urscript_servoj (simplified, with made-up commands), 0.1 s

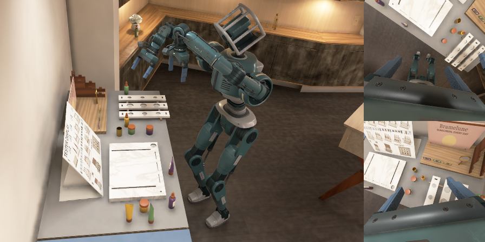R joints 118 61 -100 115 83 -73 47, 509 -246 307, 58 8 -81, 15 -99 0, 110. L joints 124 15 -86 64 116 -115 56, 466 82 451, 0 0 -100, 0 -100 0, 110. Torso joints 438. Base. Camera 1227 1293 1188, -46 -68 -58, -86 50 10
right: servoj([2.0624, 1.0692, -1.7378, 2.0020, 1.4468, -1.2761, 0.8198])
right: rq_move(0)
left: servoj([2.1675, 0.2695, -1.4956, 1.1150, 2.0226, -2.0136, 0.9729])
left: rq_move(0)
set_torso([0.438])
set_base([0.000, 0.000, 0.0000])

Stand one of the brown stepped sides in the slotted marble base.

right: servoj([2.1904, 1.0525, -1.8605, 1.9592, 1.6311, -1.3941, 0.7922])
left: servoj([2.1670, 0.2709, -1.4955, 1.1175, 2.0227, -2.0127, 0.9737])
